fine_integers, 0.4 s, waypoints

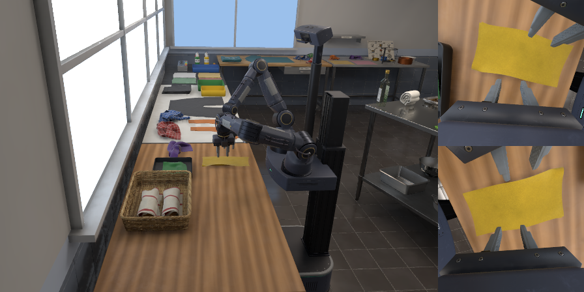R 392 -125 78, 0 8 -100, 98 -18 -1, 40. L 438 -14 78, -1 -17 -98, -99 -10 3, 41. Base. Camera 616 1813 905, -8 -92 -39, -100 8 2
39186,-12506,7752,-23706,-19686,-820,4005,43771,-1436,7802,22271,-20101,1656,4089,0,0,0

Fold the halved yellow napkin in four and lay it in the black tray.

41147,-12508,7122,-21972,-20989,-1446,4305,41582,-3452,7212,21072,-21846,1441,4389,1,5,0
